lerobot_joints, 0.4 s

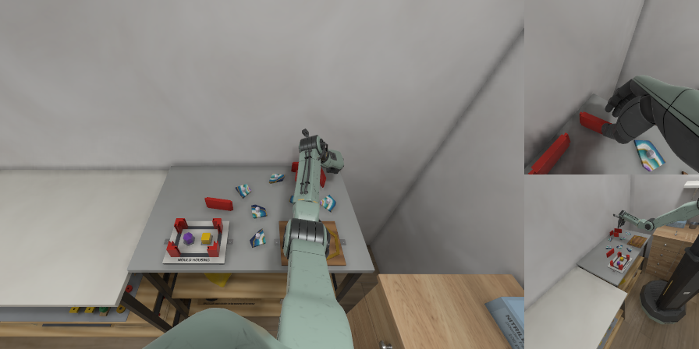R joints -45 49 53 -30 -72 81, 712 513 97, 16 33 -93, 89 -45 -1, 25, tips 20 34 148, 30 79 150, 8 79 149, -13 49 80. Torso joints 645. Base. Head 56 45. Camera 76 68 778, 40 59 -71, 83 -56 0
{"j1.pos": -44.9, "j2.pos": 49.0, "j3.pos": 52.7, "j4.pos": -29.8, "j5.pos": -72.0, "j6.pos": 80.7, "grip.pos": 22, "thumb_x.pos": 19.6, "thumb_y.pos": 34.3, "thumb_z.pos": 148.2, "index_x.pos": 30.4, "index_y.pos": 78.5, "index_z.pos": 149.6, "middle_x.pos": 8.0, "middle_y.pos": 78.8, "middle_z.pos": 149.5, "ring_x.pos": -13.2, "ring_y.pos": 48.6, "ring_z.pos": 79.8, "t1.pos": 645.2, "forward.pos": 0.0, "left.pos": 0.0, "turn_left.pos": 0.0, "pan.pos": 55.9, "tilt.pos": 45.0}

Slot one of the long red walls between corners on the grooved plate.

{"j1.pos": -44.8, "j2.pos": 49.7, "j3.pos": 50.0, "j4.pos": -30.6, "j5.pos": -70.3, "j6.pos": 82.3, "grip.pos": 23, "thumb_x.pos": 19.7, "thumb_y.pos": 34.0, "thumb_z.pos": 148.2, "index_x.pos": 30.3, "index_y.pos": 78.5, "index_z.pos": 149.6, "middle_x.pos": 7.9, "middle_y.pos": 78.8, "middle_z.pos": 149.4, "ring_x.pos": -13.2, "ring_y.pos": 48.7, "ring_z.pos": 79.8, "t1.pos": 645.2, "forward.pos": 0.0, "left.pos": 0.0, "turn_left.pos": 0.0, "pan.pos": 55.9, "tilt.pos": 45.0}
